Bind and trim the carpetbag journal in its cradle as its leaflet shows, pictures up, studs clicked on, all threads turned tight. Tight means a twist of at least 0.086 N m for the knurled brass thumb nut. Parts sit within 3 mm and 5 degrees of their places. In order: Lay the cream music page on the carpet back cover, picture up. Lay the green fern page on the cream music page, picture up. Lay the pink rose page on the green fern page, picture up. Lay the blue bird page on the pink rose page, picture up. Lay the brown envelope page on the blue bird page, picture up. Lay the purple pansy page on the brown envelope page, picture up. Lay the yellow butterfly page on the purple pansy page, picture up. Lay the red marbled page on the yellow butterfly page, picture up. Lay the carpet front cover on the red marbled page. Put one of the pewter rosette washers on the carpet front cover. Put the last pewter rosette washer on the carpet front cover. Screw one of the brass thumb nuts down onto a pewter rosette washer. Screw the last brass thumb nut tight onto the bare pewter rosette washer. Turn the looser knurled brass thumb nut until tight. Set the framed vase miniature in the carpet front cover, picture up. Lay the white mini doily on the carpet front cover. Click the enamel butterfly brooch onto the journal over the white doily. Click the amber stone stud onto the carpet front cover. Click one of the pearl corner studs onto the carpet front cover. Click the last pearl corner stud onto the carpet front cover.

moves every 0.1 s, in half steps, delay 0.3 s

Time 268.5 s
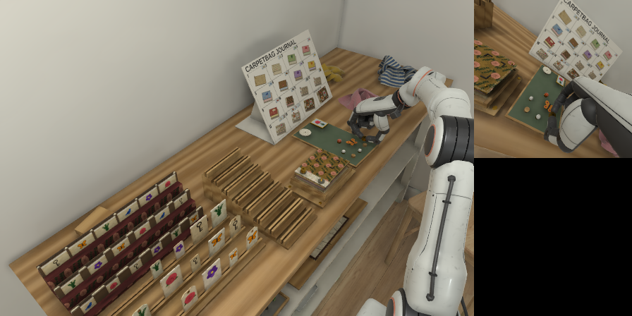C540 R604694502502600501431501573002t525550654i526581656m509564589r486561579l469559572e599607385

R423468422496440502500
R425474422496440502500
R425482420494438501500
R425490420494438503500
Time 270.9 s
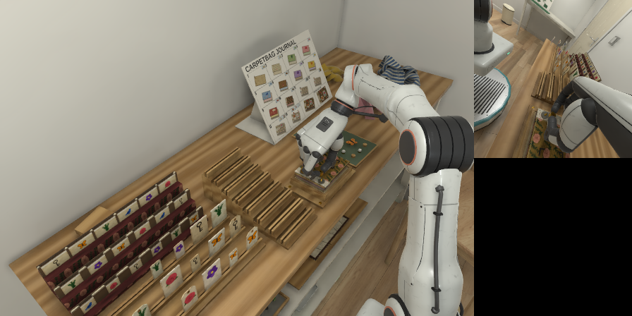C540 R556686453500600500418500443002t525550654i526581656m509564589r486561579l469559572e582599375

R503504490
R501502494
R500502498
hold
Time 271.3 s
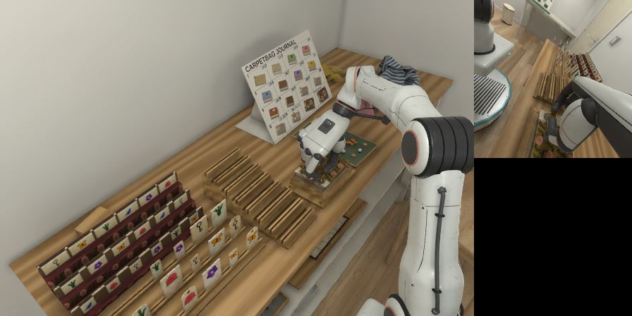C540 R557687450500600500418500443002t525550654i526581656m509564589r486561579l469559572e583598373

hold
R500500498
hold
hold
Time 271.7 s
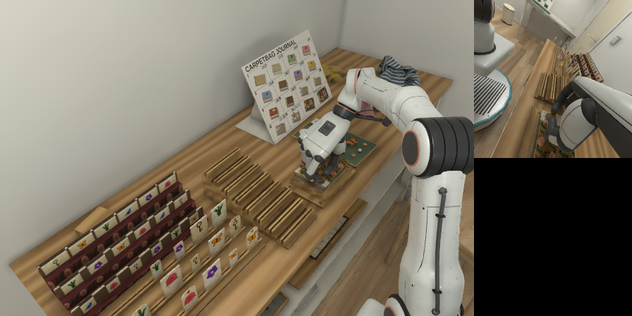C540 R557688450500600500418500443002t525550654i526581656m509564589r486561579l469559572e583598373

R498500498
hold
R500500498
R502500498
R502502498
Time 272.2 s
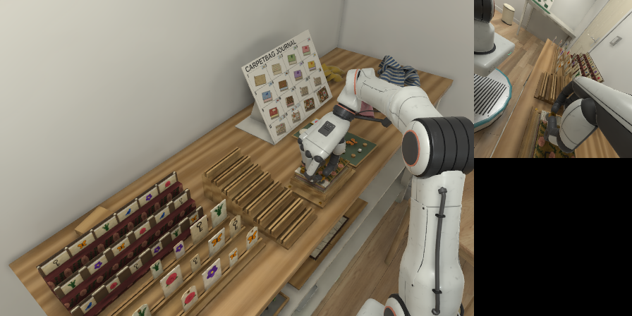C540 R557688450500600500418500443002t525550654i526581656m509564589r486561579l469559572e583598373

R500504498
R500504498
R500504498
hold
hold
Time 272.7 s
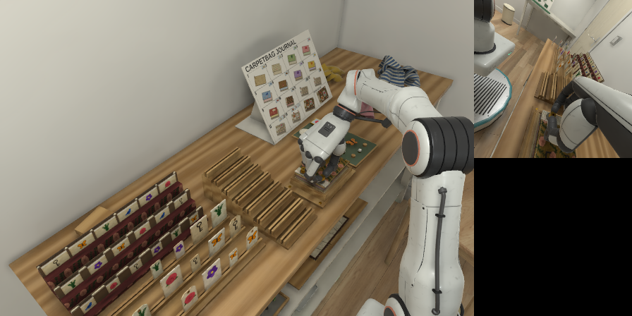C540 R557689450500600500418500443001t525550654i526581656m509564589r486561579l469559572e583598373

R500500498
hold
hold
hold
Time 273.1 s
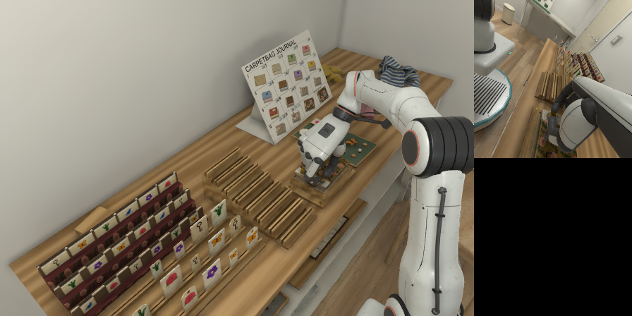C540 R557689450500600500418500443001t525550654i526581656m509564589r486561579l469559572e583599373

hold
R500498500500502500500t502507498i501494498
R500498500500508500500t502510496i501491496
R502498500500526500500
R502498498502548500500t501510496i502490496
R504498498502574500500
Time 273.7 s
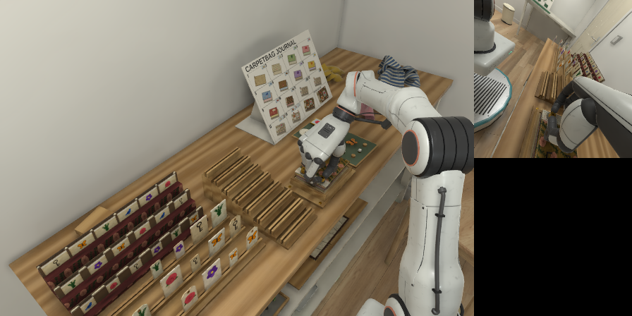C540 R557690450500600500418500443001t525550654i526581656m509564589r486561579l469559572e583599374

R504498498502594500500
R504498496502600500500
R505498494504596500500
R505498494504588500500
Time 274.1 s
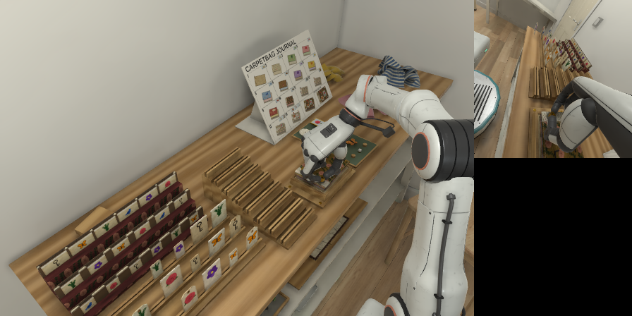C540 R557690450501600499403500475000t525551654i526581657m509564589r486561579l469559572e584595365

R503500494504576500500
R503500494504568498500
R503500494504562498500
R501500494504552498500
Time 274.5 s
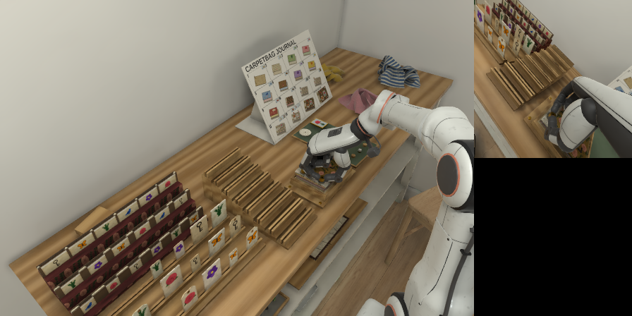C540 R558689450500600498411501545000t524551654i526581657m509564589r486561579l469559572e584590344

R501500494504542498500
R500500496502538498500
R500500496502538498500
R501500494502538498500
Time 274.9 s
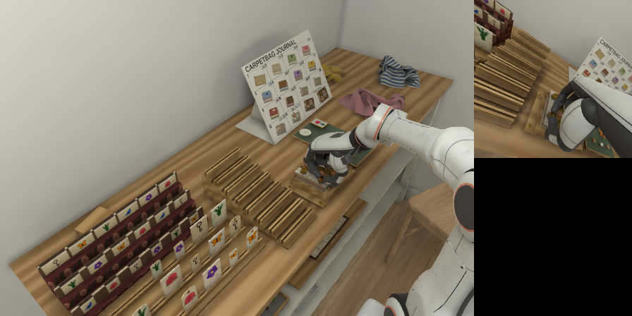C540 R558689450499600499441501581000t524551654i526582657m509564589r486561579l469559572e584589330

R501500494500538498500
R500502496500536498500
R498502496500536498500
R498500496500536498500i501489494
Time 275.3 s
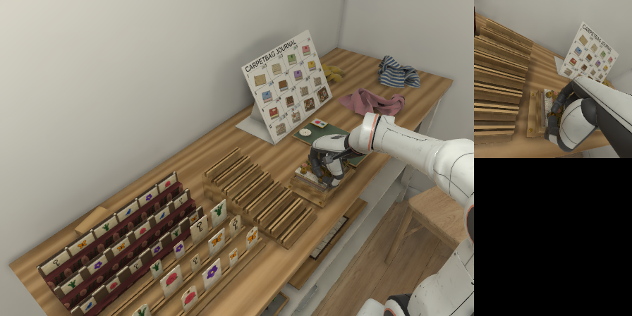C540 R559689449499600500467500594000t525552654i526582658m509564589r486561579l469559572e585590323

R498502496500536498500
R500502496500536498500
R500502496500542498500
R498502496500550498500
